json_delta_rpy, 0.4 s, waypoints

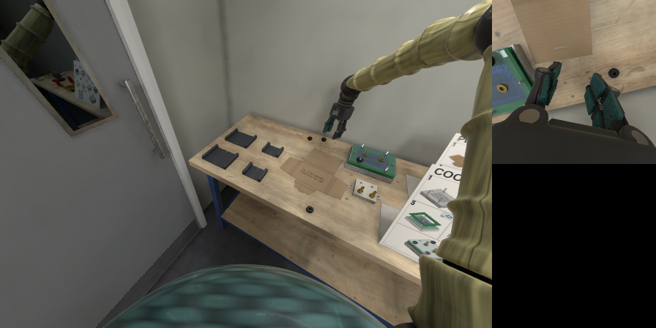R 877 -421 119, 0 0 -100, 90 44 0, 54. Base. Camera 132 2 596, 72 3 -70, 4 -100 0

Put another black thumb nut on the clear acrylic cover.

{"arm": {"position": {"x": 76.2, "y": 51.8, "z": -5.9}, "rotation": {"roll": -0.5, "pitch": -0.5, "yaw": 31.1}}}
